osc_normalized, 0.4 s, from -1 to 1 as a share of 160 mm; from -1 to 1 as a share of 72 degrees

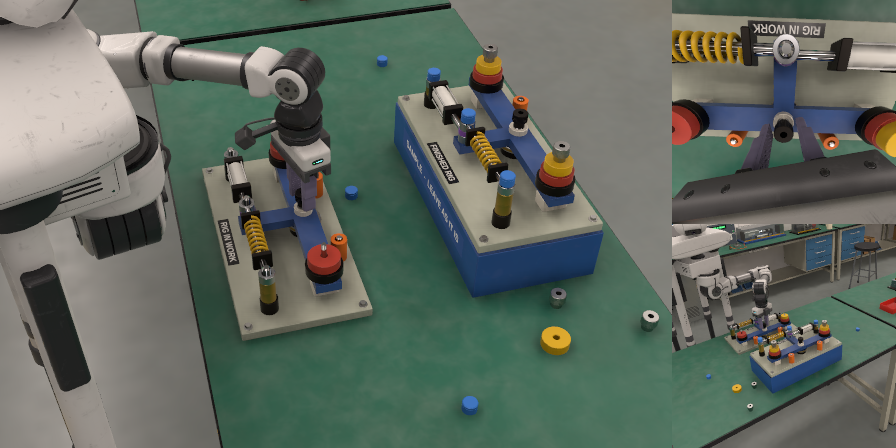R 551 96 888, 0 0 -100, 0 100 0, 33. Base. Camera 58 -898 1837, 36 65 -67, 87 -49 -1

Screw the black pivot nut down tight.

[-0.002, 0.003, 0.000, 0.002, 0.000, 0.632, 0.39, 0.000, 0.000, 0.000]
